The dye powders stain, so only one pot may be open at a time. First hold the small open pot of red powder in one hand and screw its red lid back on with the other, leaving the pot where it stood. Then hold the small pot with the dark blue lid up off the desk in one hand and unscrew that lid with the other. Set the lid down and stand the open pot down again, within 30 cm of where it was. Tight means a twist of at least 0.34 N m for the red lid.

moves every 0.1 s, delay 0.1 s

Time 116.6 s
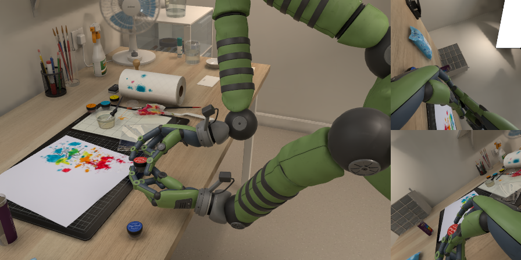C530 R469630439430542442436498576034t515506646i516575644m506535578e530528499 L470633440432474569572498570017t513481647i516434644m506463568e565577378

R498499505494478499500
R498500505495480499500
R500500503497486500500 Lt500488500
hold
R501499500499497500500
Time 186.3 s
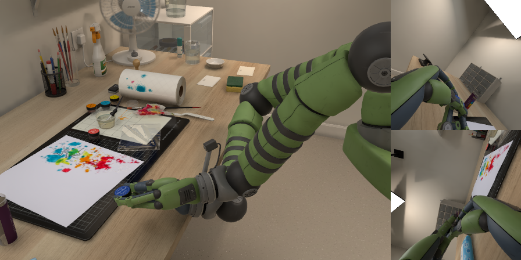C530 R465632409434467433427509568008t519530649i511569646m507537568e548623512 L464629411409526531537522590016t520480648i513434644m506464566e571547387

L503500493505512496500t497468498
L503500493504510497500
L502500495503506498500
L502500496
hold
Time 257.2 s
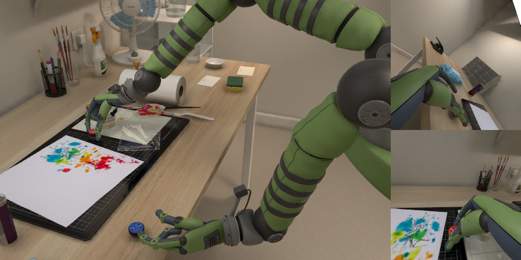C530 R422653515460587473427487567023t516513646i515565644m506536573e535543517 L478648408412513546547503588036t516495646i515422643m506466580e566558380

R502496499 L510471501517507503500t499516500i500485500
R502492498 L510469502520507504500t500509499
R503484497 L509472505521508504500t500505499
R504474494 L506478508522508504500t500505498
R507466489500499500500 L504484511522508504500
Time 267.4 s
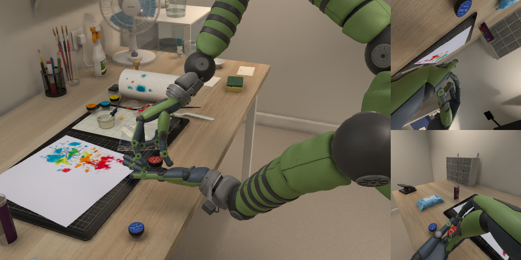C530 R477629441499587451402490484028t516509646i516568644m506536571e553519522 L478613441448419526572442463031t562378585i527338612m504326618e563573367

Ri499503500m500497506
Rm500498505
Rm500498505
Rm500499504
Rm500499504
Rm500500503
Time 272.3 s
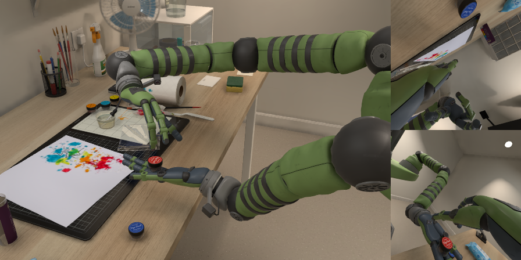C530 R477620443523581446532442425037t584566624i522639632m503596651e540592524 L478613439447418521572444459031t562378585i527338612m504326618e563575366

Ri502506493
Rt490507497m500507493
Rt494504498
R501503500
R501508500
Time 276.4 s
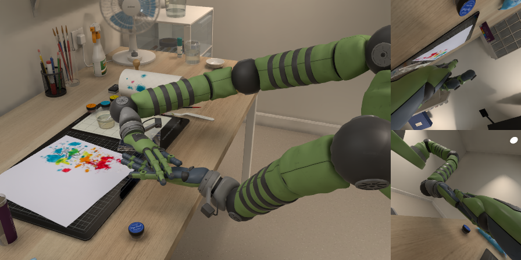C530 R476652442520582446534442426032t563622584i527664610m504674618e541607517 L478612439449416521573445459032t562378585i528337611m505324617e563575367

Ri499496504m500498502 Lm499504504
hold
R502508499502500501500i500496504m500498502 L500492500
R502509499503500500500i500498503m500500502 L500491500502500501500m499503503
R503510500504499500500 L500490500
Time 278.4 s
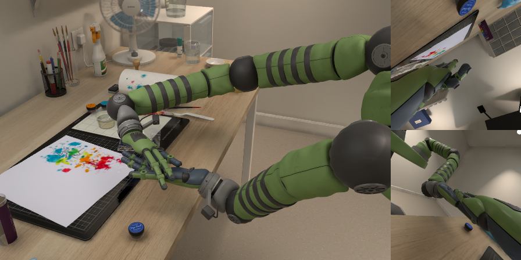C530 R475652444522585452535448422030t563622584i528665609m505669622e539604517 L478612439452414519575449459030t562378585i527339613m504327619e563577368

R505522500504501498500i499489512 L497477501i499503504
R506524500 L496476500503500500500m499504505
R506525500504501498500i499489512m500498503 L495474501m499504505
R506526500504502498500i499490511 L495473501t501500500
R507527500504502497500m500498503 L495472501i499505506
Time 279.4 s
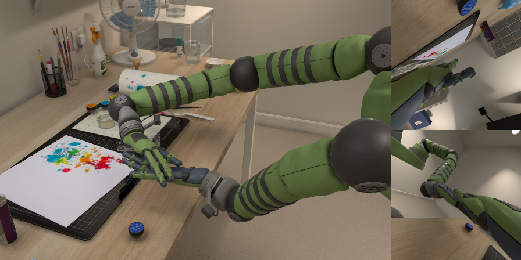C530 R477652444525584451531446422032t563622584i527663612m504676616e540605517 L478612440450415520574447458032t563378585i527337611m504325618e563576367

Ri498489511 Lm499507508
Rm499494507 L495472499t499500500i499507508
R506528499505502499500m499494507
R506528499505504499500m500494508 Lt500500501
R506528499505506499500i499492509 Lm499507508
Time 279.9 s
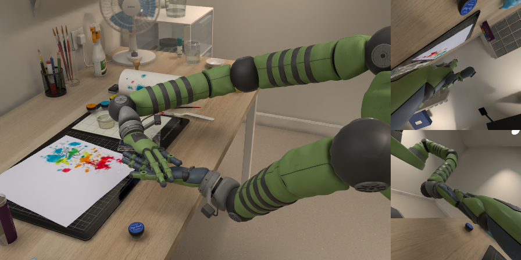C530 R477652444524584451531446422030t563622584i527660614m504675617e540605518 L478612440450416520574447458031t562378584i527337612m504326618e563576367

R506528499505508499500i499492509m500493509
R507528499505509499500m499490512 Lt501500500i499507508
R507528500505509499500
R507528499505508499500i498493508m499490511
Ri498494507m498490510 Lt501501500
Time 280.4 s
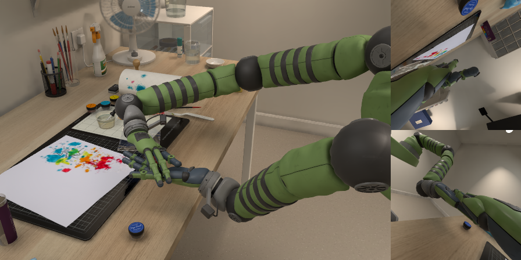C530 R477652444520584449524445420031t563622584i528660615m505677616e544606522 L478613440450416520573447458031t564378585i526337611m503327619e563576367

Lt499500500i500508509
Ri497493508 Lm501506507
hold
Rm498495505 Lt499499500i501507508
R505528499505502499500 Lm501506507
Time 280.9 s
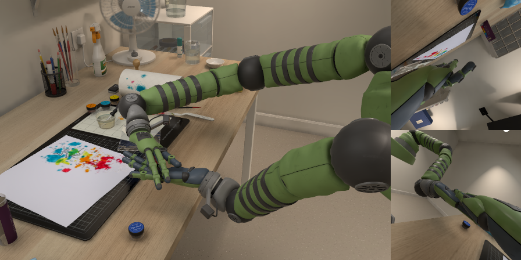C530 R477652444519584448521445419030t563622584i528663612m505671621e546606523 L478612440450416521573447457031t563378585i526338613m503326619e563576367

R505528499505505499500m497495505
R505528499505508499500 Lt500501500m501506507
R506528499505511499500i496491509m497496505e516515507 Lt501500500
R506529499505512499500m497497504
R506529498505512499500i496491509 Lm502507507
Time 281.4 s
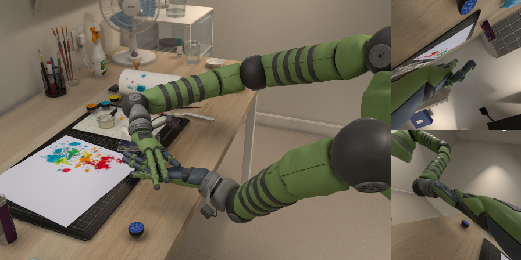C530 R477652444516584448517446418029t563622584i528662612m505671621e548607525 L478612440451416521573447457031t562378585i527338612m504326619e563576367

R506528498505512499500i496492508m497497504
Ri497494507m497497504
Rm497497504 Li501507508
Ri497495507 Lm501505505
Rm497495507 Lm501504505
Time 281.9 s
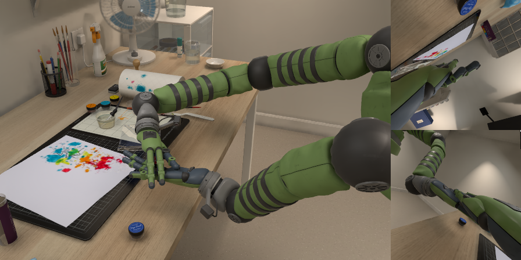C530 R478652444510584446507446416031t563622584i527661613m504675617e554609529 L478612440450416521573446457030t563378585i526338612m505329621e563576367

Ri496492509m497494508
Li502508508
Rm497494507 Lm500502503
Li502508508
Rm498492509 Li501507508m500503503
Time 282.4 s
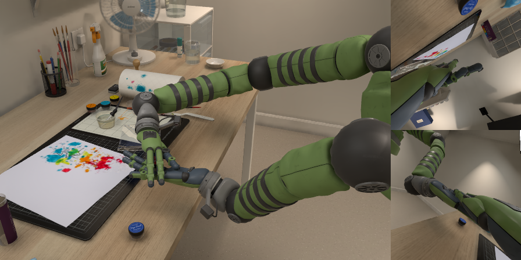C530 R477652444509584446507445417032t563622584i526661614m504678614e554609529 L478613440450416521573447457030t563378585i527339613m505327620e563576367

Rm498491510 Lm501504505
Ri498495506 Li501506508
Rm498491510 Li501508509m501504505
R504526499504501498500i498495505m499491509 L494473499502498502500m501504505
R504523499503500498500i498495505m499492507 L495475499m500503504
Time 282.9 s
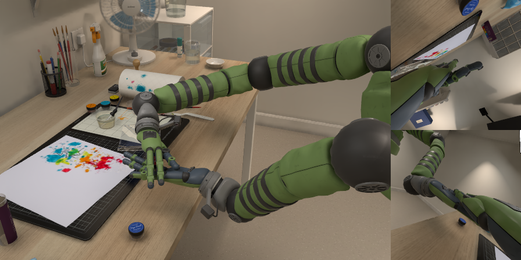C530 R477652443509584446507446416031t563622584i526661614m503675618e554609529 L478613440450416520573446457033t563378585i527335609m504325618e563576367

R503520499503499498500m499491508 L495478499501498501500i501509510m500503504
R503517499502499499500i499497503m499493506 L496482499m501506506
R502514498502499499500i499496505m499494504 L498486500500498500500m501508508
R502511498501498499500m499493505 L499489500i500505506
R501508498501498499500i499496505m499494505 L499492499500499499500
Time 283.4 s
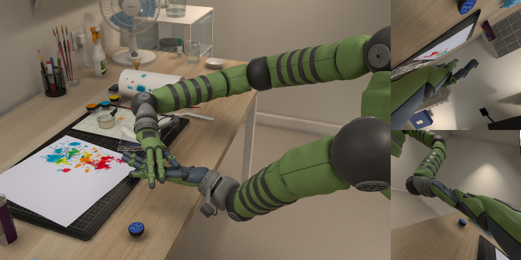C530 R478652444511583445509444418029t563622584i526662613m504670621e553609528 L478612440450416521573446458029t563378585i528340615m505327620e563575367

R501506498501498499500m499497503 L499496499500499498500i500504504m499503503
R501504498500498499500m499499502 L500499500i500505505m499501501
R501501498500498498500 L501502500500499497500i499505505m499500500
R501500498m499499502 Li499502503m499499499
R501500498501499499500i499497503m499500501 L502502499m499498499
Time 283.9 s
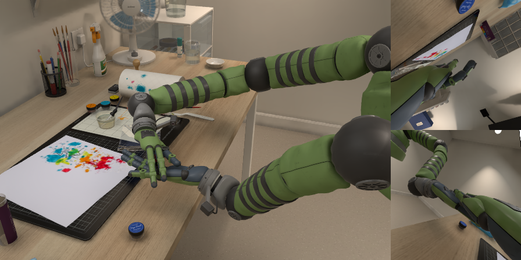C530 R478651443513582444512443419027t563622584i527661614m504667624e551609527 L477612440449417522573445459027t563378585i528342617m505330622e563575367

R501496499m499501500 L502502499500500498500i500499499m499498498
R501492499m500501500 Li500497497m500498498
R500484499i499500500m500501499 Li499499499
R501477499i500501499m500502499e498492503 Li499498497
R501475500i501503496m500505495 Li500499498m500499499
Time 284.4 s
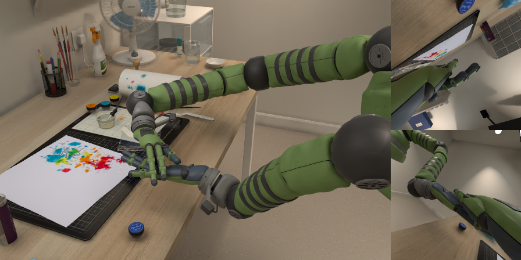C530 R478649443514582444513443419026t563622584i526658617m503668624e550607527 L477611440448417522572444459029t563378585i527339615m504327620e563574366

R502480500i501504496m501505496 Li500498497
R501488500i501503497m501503497
hold
hold
hold
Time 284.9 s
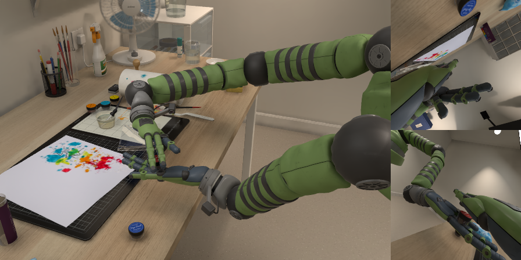C530 R477642443514582445513443419031t563622584i527662613m504674619e550605528 L477612440447418522572443459031t563378585i527338613m504326619e563574366

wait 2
R501493500500502499500
R502485500501505498500
R502472500501510495500
R502462500502514493500
R502453500502517492500e514476521
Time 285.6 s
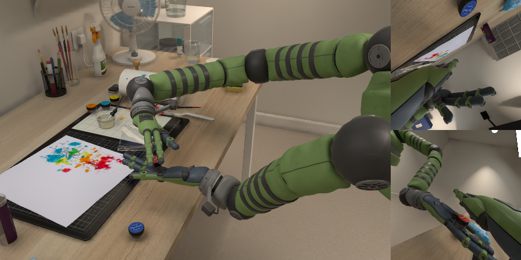C530 R478638443514582445507443418031t563622584i527662613m504674619e551602531 L477613440447418522572443459031t563378585i527338613m504326619e563575366

R502450500502518492500
R502457499501515493500
R502469499501511495500
R501483499500506497500
hold
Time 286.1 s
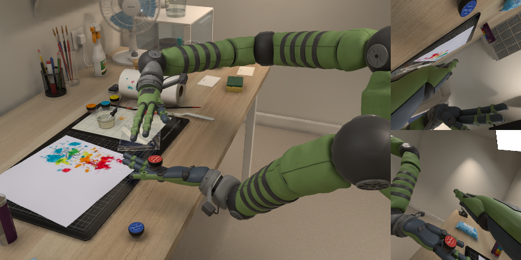C530 R478621443510582444483446417031t563622584i527662613m504674619e557591539 L477613440447418522572443459031t563378585i527338613m504326619e563575366

hold
hold
hold
Rt504497501i499498502m500498501
Rt523477513i496487512m499470522
Rt529440536i492469524m499410527
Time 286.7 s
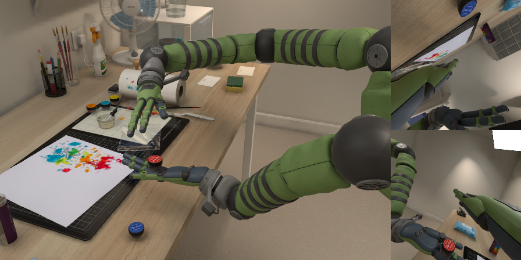C530 R477619443510582444480446418030t565621585i526661614m504672621e557590539 L477613440447418522572443459031t563378585i527338613m504326619e563575366

Rt503402554i490460525m501371485
Rt448382548i492462519m503396445
Rt432407525m503450436
hold
Rt479476495
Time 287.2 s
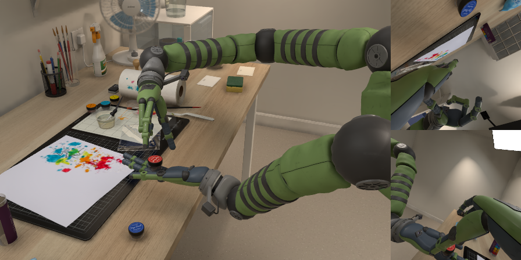C530 R477619443510582444480446418071t534487645i515612644m506535587e557590539 L477613440447418522572443459031t563378585i527338613m504326619e563575366

Rt487490497
hold
R502499500500502500500t493507501i500494500
R502499500501504498500t498511502i500488500
R502499500501508496500t499511502i500489500
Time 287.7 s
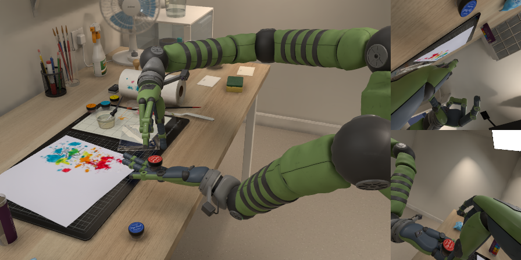C530 R477619443509582444479446418079t515477642i515608644m507534581e557590540 L477613440447418522572443459031t563378585i527338613m504326619e563575366

R502499500502512494500t500508503i500489500
R502499501502516492500t500511501i500489500
R502500502502519491500t500508500i500489500
R502500502502520491500i500489500
R502500502502521490500t500503499i500488500
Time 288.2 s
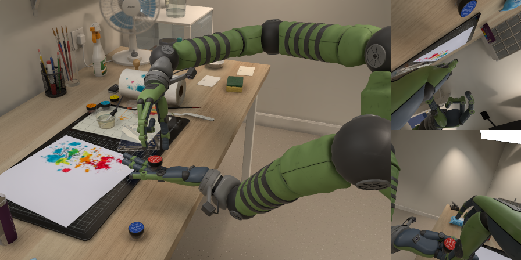C530 R478619444507583444458452423054t515492644i515589644m507534581e562585544 L477613440447418522572443459031t563378585i527338613m504326619e563575366

R502499501503522490500t500501498i500488500
R502499501503522490500t500508499i500490500
R502499501503522490500t500508501
R502500501502521490500t500509502
R502500500502521490500t500511502
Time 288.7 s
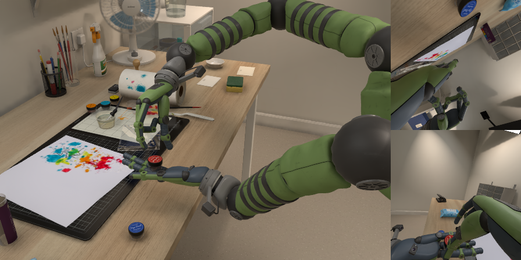C530 R478620444502584446430463439041t515498645i515574644m507534581e566567548 L477613440447418522572443459031t563378585i527338613m504326619e563575366

R503500500503520491500t500501500i500497499m500500499
R503499500503520491500t500501500i501496499m500500497
R502499501503521490500t500502500i501500500m500499500
R502499501503521490500i500502500
R501499501503521490500t500504500
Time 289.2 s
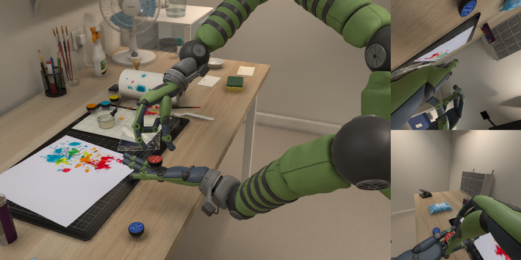C530 R478620445499586449410476462035t515503646i516572644m506534580e564537540 L477613440447418522572443459031t563378585i527338613m504326619e563575366

R502499502503518492500t499504500
R501499502502514494500t499501500i500498500m500499500
R501498502501509496500t499503501i500496500m500499497
Rt499501500i500500501m500499500
Rt499505501i500498500m500499498
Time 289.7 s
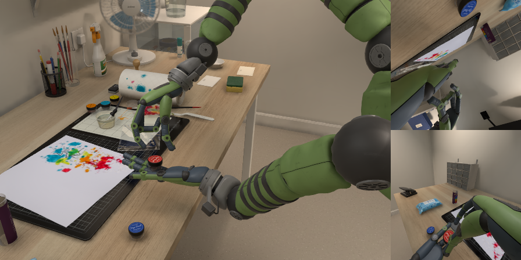C530 R478620446497587451402487482032t515506646i515571643m506534580e560514525 L477613440447418522572443459031t563378585i527338613m504326619e563575366

Rt500502500i500502500m500499501
hold
R501499499
R501500499t499501500i500501500
R501502498
R501505497
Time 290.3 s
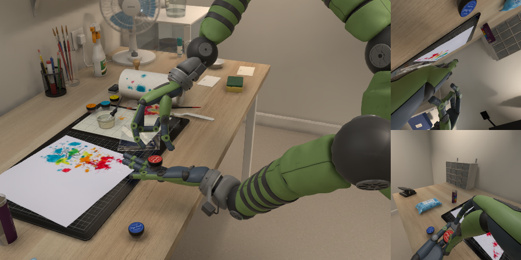C530 R478621446497587451402487483032t516507646i515573644m506534580e560513524 L477613440447418522572443459031t563378585i527338613m504326619e563575366

R501511494
R502516493
R502518492
R501516492
R501512493
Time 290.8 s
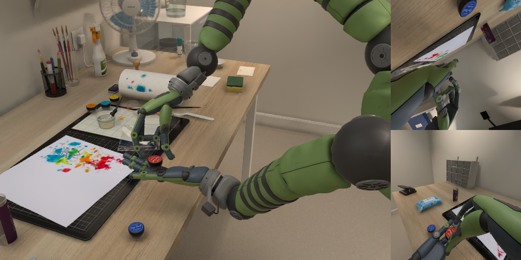C530 R478626443497587451402487483032t516507646i515573644m506534580e556516523 L477613440447418522571443459031t563378585i527338613m504326619e563575366

R501507495t499502500i500498500
R501503497t499504500i500495500
R501501499501501500500
Rt499505500i500495500
Rt499505500i500495500
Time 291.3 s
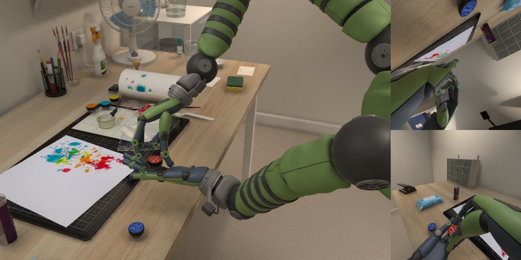C530 R478629442497587452402487483028t516509646i515569644m506534580e553518521 L477613440447418522572443459031t563378585i527338613m504326619e563575366

Rt499505500i500495500
Rt499501500i499500500
Rt499503501i500497499
Rt499507501i501493498m501499497
Rt499511501i501490497m501500496
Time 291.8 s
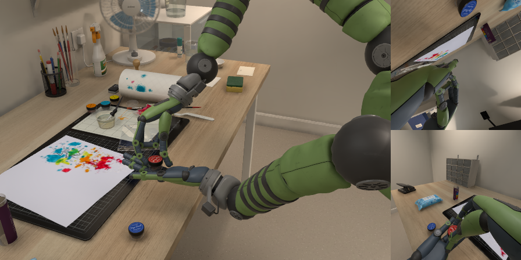C530 R478629442497588452402487484024t516511646i515566644m506534580e553517521 L477613440447418522571443459031t563378585i527338613m504326619e563575366

hold
Rm500500496
Rm500500496
Rm500500496
Rm500500496
R502496499
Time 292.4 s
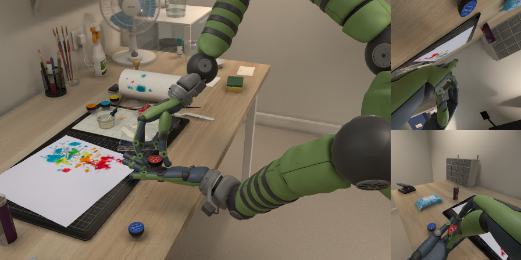C530 R478629442497588452402487484022t516514647i515565643m506535576e553517521 L477613440447418522572443459031t563378585i527338613m504326619e563575366

R501492500m500500496
R500486503500501500500
R496480507500503500500m501500496
R490477516500507500500
R482478528500512500500m501500496
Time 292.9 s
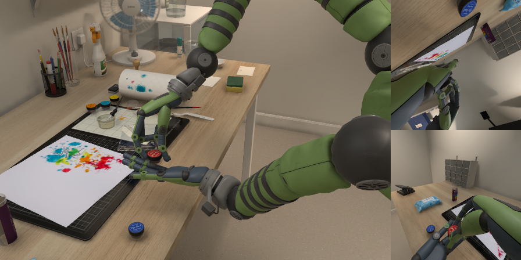C530 R477625443496588452402487486022t516514647i515565643m506536572e555515520 L477613440447418522572443459031t563378585i527338613m504326619e563575366

R475484538500517500500
R471491544500520500500
R467499546500521501500m500500496
R463507548500521501500
R460513549500520501500
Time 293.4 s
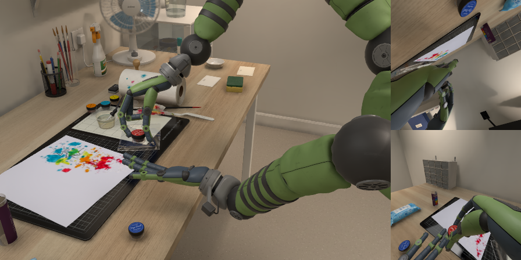C530 R466620458486587454401488507022t516514647i515565643m507536570e558508517 L477613440447418522572443459031t563378585i527338613m504326619e563575366

R458516550500520500500
R458516549501520500500
R460516547501520500500
R461516546501520500500
R460517548501520501500
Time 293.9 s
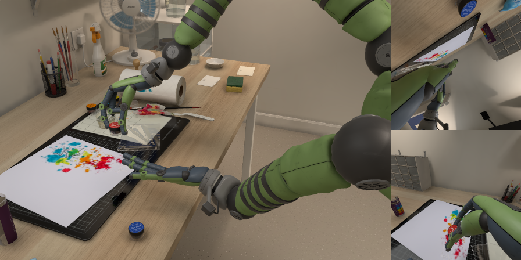C530 R446628481472587460408488538022t516514647i515565643m506536569e550513514 L477613440447418522571443459031t563378585i527338613m504326619e563575366

R458517549501520501500
R458518549501520501500
R462518545501518500500
R470518539501515500500
R479521532501510500500
